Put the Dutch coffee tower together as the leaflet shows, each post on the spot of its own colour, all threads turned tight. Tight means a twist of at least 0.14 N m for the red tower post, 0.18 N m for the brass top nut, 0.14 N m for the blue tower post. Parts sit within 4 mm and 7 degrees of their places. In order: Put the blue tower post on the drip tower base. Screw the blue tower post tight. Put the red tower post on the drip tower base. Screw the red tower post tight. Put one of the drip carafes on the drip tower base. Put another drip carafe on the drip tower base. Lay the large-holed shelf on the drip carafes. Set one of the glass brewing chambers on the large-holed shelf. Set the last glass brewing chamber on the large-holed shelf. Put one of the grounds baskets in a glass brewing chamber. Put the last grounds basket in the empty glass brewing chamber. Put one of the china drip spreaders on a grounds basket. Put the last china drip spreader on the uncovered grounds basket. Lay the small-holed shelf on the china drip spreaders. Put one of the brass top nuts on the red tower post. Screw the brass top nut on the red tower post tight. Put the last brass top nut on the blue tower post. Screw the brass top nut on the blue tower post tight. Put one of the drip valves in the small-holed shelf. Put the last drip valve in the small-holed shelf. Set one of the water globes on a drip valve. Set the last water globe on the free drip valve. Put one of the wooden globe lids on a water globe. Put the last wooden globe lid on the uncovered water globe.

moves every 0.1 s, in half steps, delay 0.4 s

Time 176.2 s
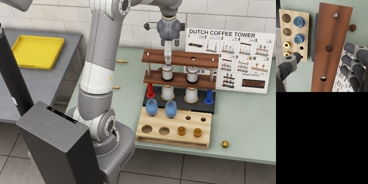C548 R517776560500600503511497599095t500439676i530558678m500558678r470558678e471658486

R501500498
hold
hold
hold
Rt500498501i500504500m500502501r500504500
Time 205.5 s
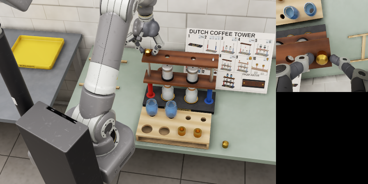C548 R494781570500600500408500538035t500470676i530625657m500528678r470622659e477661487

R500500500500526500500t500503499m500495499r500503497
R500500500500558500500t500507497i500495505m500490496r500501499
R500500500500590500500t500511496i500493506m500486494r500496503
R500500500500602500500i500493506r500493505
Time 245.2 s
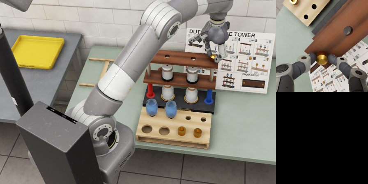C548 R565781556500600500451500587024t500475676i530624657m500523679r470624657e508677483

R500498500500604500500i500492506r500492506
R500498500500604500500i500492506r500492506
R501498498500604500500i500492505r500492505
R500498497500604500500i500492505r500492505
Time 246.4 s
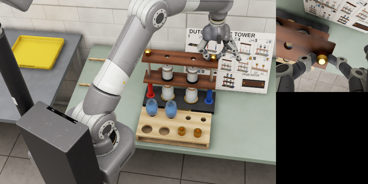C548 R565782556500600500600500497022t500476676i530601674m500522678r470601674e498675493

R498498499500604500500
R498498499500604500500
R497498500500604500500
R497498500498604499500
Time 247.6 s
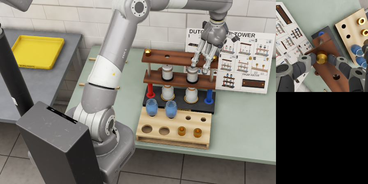C548 R565782556500600500424500435022t500476676i530598675m500521678r470599675e484681509

Rt500509497m500486495
R500500497t500508498m500489497r500499500
Rt500503499i500501500m500496499r500502500
R500500497500496500500t500499500m500501500
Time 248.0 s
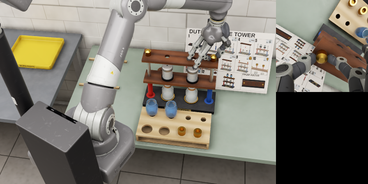C548 R565781557500600500406500467022t500475676i530598676m500521678r470598675e482683512

R501500498500482500500t500498500m500502500r500501500
R501500498498464499500t500497500m500503500
R501500498500440500500t500496500m500504500
R498500499500416500500t500495500i500513492m500506500r500513492
R500500500500406500500t500497500i500515491m500504500r500516490
R500500500500404500500i500516490r500516490
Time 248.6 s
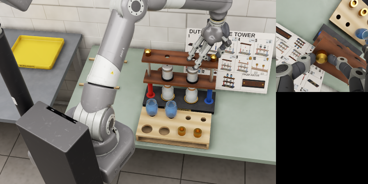C548 R565781556500600500408500461025t500474676i530598675m500523678r470599675e482682512

R500498500500406500500i500514490r500515489
R500500500500406500500i500512491r500511491
R500500500502406501500i500509492r500508493
R500500500502406501500
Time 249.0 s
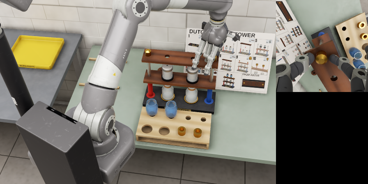C548 R565782556500600500444500417035t500470676i530607671m500528678r470608670e485680508

R500500500500406500500i500503497
R498500499500404500500i500503497r500501499
R500498500500404500500i500503497
R500498500500412500500i500503497
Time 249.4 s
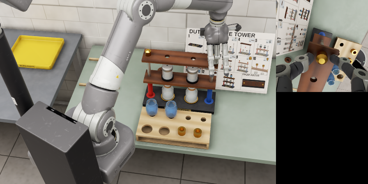C548 R565782556500600500514500401036t500469676i530622660m500528678r470622659e489677503

R500500500500448500500i500503497
R500500500500484500500i500503497
Ri500503497
Ri500503497
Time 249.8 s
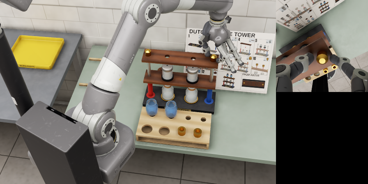C548 R565781556500600500577500437036t500469676i530619662m500528678r470624657e493676498

Rt500505500i500508493m500495500
Rm500494500
R500500500500502500500t500506500
R501500498500504500500t500505500m500494500
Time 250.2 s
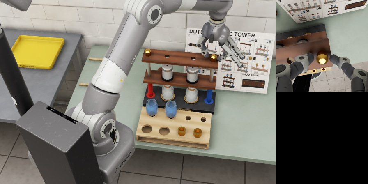C548 R565781556500600500590500457036t500469676i530616664m500528678r470624657e494676497

Rt500505500m500499500
R498500499500502500500t500504499m500493498
R500500500500504500500t500512495i500500499m500480492r500495505
R500500500500508500500t500520491i500496503m500468485r500493506
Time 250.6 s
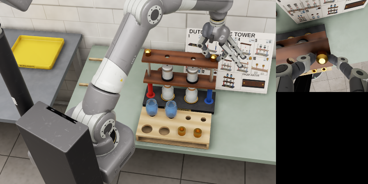C548 R565781556500600500590500455026t500474676i530621660m500524679r470624657e494676497

R500500500500518500500t500522490i500493506m500465483r500493506
R500500500500546500500t500523490i500494505r500490508
R500498500500574500500t500522491i500495503r500493505e492502509
R500498500500586500500i500496503r500495503
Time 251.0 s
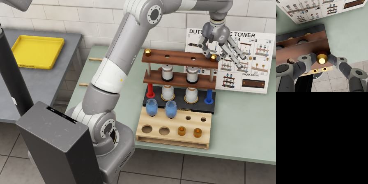C548 R565781556500600500588500453022t500476676i530620661m500522678r470623658e494676497

R500498500500582500500i500497502r500497502
R500498500500552500500
hold
hold
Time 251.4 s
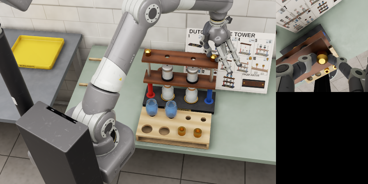C548 R565782556500600500562500421021t500477675i530609669m500521678r470609669e493676499

Ri500498501
R500500500500500500500
hold
Ri500497502
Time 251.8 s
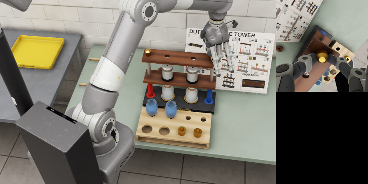C548 R564782556500600500535500406020t500477675i530608670m500521678r470605672e491677501

hold
R500500500
hold
hold
Ri500501499
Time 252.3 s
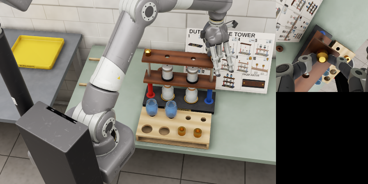C548 R564782556500600499535500406020t500477675i530605672m500521678r470605672e491677501

Rt500520492m500468485
R503500500t500510496m500484494r500501499
R507498501501502498500t500499500i500500501m500500501r500501500
Rt500498500m500501500
R507498501500502500500t500497500m500502500r500502499
R504500501t500497500m500503499
Rt500492500i500507496m500508499r500507496
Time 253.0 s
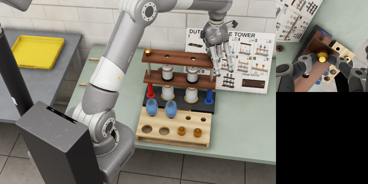C548 R564782556500600499535500406021t500477675i530604672m500521678r470604673e491676501

Rt500492500i500512492r500511492
Rt500494500i500515489m500506500r500512491
Rt500498500i500512490m500501500r500508494
R500488500t500493500i500509492m500507500
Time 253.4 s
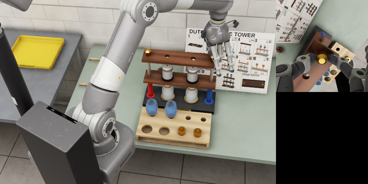C548 R565781556500600500534500406028t500473676i530604673m500524678r470606671e491677501

R500468500i500509492r500505496
R498456499i500508493r500505496
R497456495r500505495
R485472480500504500500i500503497r500505495
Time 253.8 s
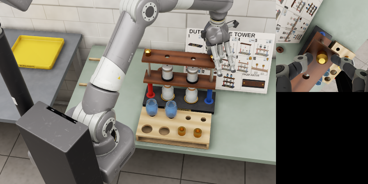C548 R565781556500600500534500406040t500467676i530616664m500531678r470616665e491677501

R472490459500506500500i500503497r500505496
R457512433500510500500r500505496
R447530414500516500500i500503497
R443550409500520500500i500503497r500502498
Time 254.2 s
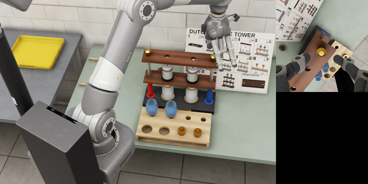C548 R564772555500600500533500406053t500461676i530620661m500537678r470620661e489674499

R445568413499520502500i500503497
R449582421499522502500i500504497
R451590431499524502500
R450594438499524502500r500503497
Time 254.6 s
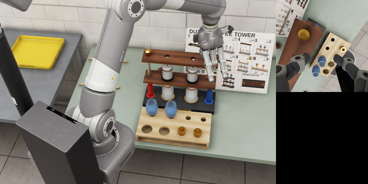C548 R554777540501600501524500403053t500461676i530618663m500537678r470624658e482665491

R452598439498524499500i500505496
R452598439498524499500i500505496
R452598439500524500500i500504496
R459594446500522500500
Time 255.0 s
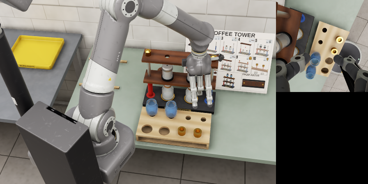C548 R542795523500600500506500400053t500461676i530619662m500537678r470622659e478661487

R469588456500518500500i500503497
R478574474500510500500i500503497
R491556490e544530510
R498534499e530520504
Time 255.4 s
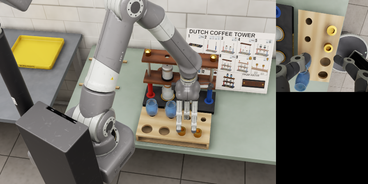C548 R532818510500600500488500401053t500461676i530622659m500537678r470622659e481664490

hold
Ri500503497
hold
Rt500501500i500504496r500502498
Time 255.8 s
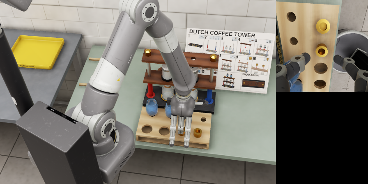C548 R528832505500600500481500402053t500461676i530621660m500537678r470622659e491671494

R500514500t500505500m500496500
R497532500
R497544500t500505500m500496500r500503497
R500546500t500505500m500496500
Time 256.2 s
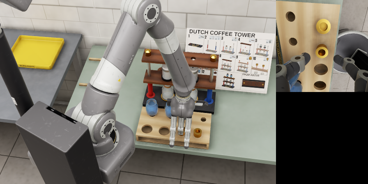C548 R528833505500600500482500402053t500461676i530620661m500537678r470622659e493672494

R500534500t500505500m500496500
R500514500t500505500m500496500
Rt500505500m500496500
Rt500505500m500496500
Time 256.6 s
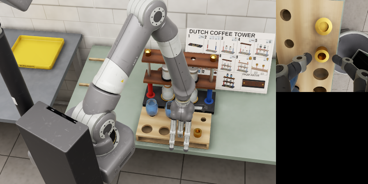C548 R528840505500600500482500402045t500465676i530620661m500534678r470621660e497676496

Rt500499500m500496500
Rt500499500m500496500
Rt500503499m500497499
Rt500507498i500502498m500492498r500501499
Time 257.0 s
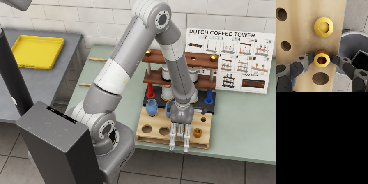C548 R528844505500600500482500402035t500470676i530620661m500529678r470621660e501680496

Rt500511497i500497502m500487496r500496503
R500488500i500494505r500493506
R500468500t500510498i500494505m500486496r500492506
R499446502i500496503r500495504
R499424502i500497502r500496503
R496414515500498500500t500509497i500497502r500496503
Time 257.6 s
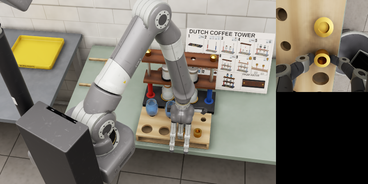C548 R528843505500600500482500402031t500472675i530615665m500526678r470617664e501680496

R491410536500492500500
R487406557497488500500e422456484
R483404567497486500500i500498501e429462480
R484404570500486500500e435466478
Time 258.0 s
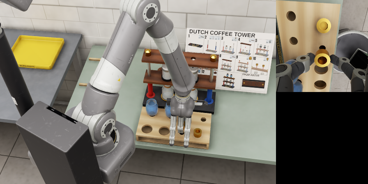C548 R527830505500600500482500402031t500473676i530610669m500527678r470610669e492672494

R484402572500486500500e446472474
R483402574499484502500i500496502
R481404573499484502500
R483404574500486500500i500496502
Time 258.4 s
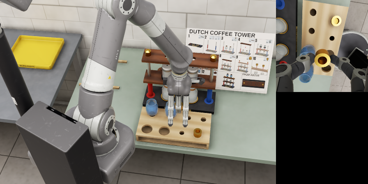C548 R524809518500600500491500400031t500473676i530607670m500527678r470608671e475661490

R483404574500486500500i500496502
R482410578502484501500i500496502
R482416587502484501500i500496502
R486430589500486500500
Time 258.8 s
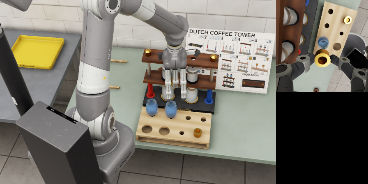C548 R520788534500600500502500400031t500473676i530604672m500527678r470607671e465656484

R488448586500486500500i500497501
R492474569500490500500
R497498544502494501500i500497501
R499518520
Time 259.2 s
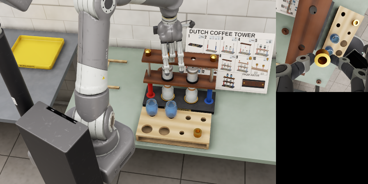C548 R517768552500600500514500401031t500473676i530599674m500527678r470607671e461655483

R501530506
R500526500
R500512500
R501502498500500500500
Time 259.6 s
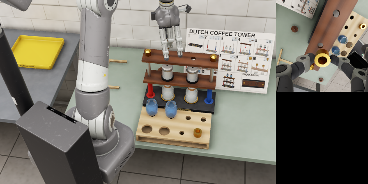C548 R515764565500600500520500402031t500473676i530596676m500527678r470607671e461658490

hold
hold
R499506502
R497516503
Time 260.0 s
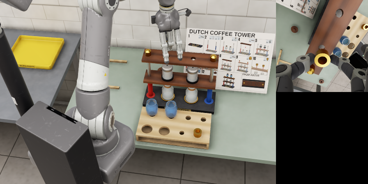C548 R515769566500600500520500402031t500473676i530596676m500527678r470607671e462660492

R497526503
R499532502
R500536497
R501538498
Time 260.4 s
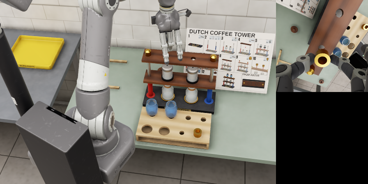C548 R515770566500600500520500402031t500473676i530596676m500527678r470607671e462660493

R500532500
R500524500
R500514500
hold
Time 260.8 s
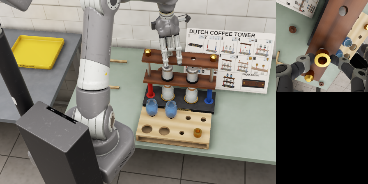C548 R515777566500600500520500402031t500473676i530596676m500527678r470607671e462662496

hold
Rt500506498i500499500m500490497
R498502499500498500500t500502499m500497499
R500500497500500500500t500499500i500501500m500501500
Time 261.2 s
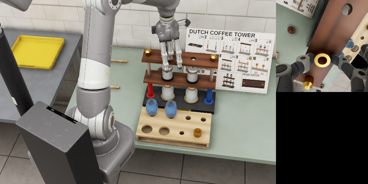C548 R515782566500600500520500402030t500473676i530596676m500527678r470607671e463664498

R500498500t500498500i500501500m500502500
R500482500t500497500m500504500
R501462498t500495500i500501499m500505500r500501499
R504454493t500490500i500515492m500509500r500508494
R508462481i500519489m500507500r500511492
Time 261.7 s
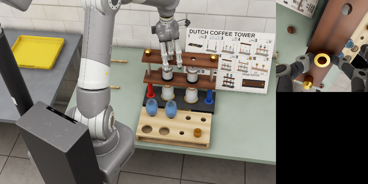C548 R515782566500600500520500402033t500471676i530596676m500528678r470607671e463663498

R523474454i500519488r500511492
R534492422i500515489
R543516401i500511491r500509492
R546542395i500508494r500507494
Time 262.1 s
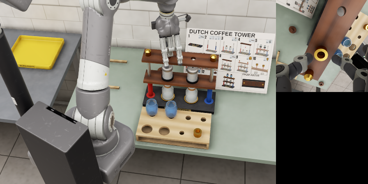C548 R515774565500600500520500402046t500465676i530603672m500535678r470608670e462661495

R544566404r500507494
R541580410i500502498
R540588414
R541592420
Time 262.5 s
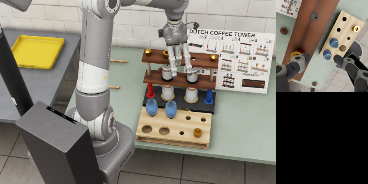C548 R523775547500600500520500402053t500461676i530621660m500537678r470619662e464657486

R540594424
R540594424
R541594422
R539594425
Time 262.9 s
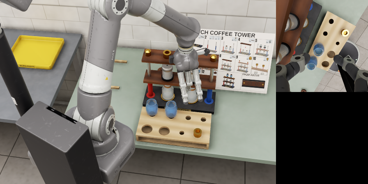C548 R532793527499600500520500402054t500460676i530624657m500538678r470625657e470658485

R533588439
R524582452
R513566475
R504548493
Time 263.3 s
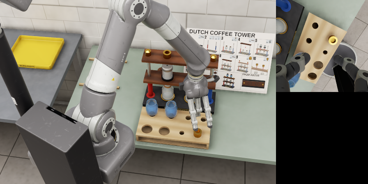C548 R541814510499600500520500402054t500460676i530624657m500538678r470625657e484665490

R499524502
hold
R500500500
hold
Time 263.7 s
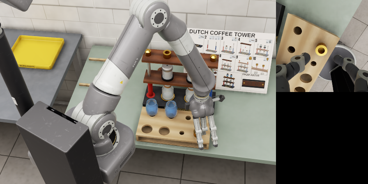C548 R546831501499600500520500402054t500460676i530624657m500538678r470625657e499674491

R500502500t500504500m500496500
R499518502t500505500
R499538502m500495500
R499548502t500505500m500496500e532530503
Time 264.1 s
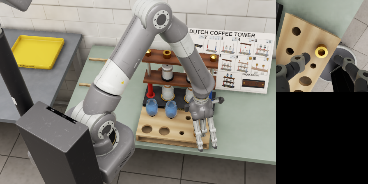C548 R545833501500600500520500402054t500460676i530624657m500538678r470625657e501676492

R500542500t500505500m500496500
R498524499t500505500m500496500
R500508500t500505500m500496500
Rt500505500m500496500
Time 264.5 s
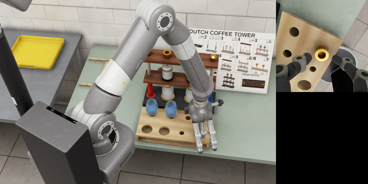C548 R545839502500600500520500402046t500464676i530624657m500533678r470625657e504679493

Rt500505500m500496500
Rt500505500m500496500
Rt500499500m500496500
Rt500502499m500497499
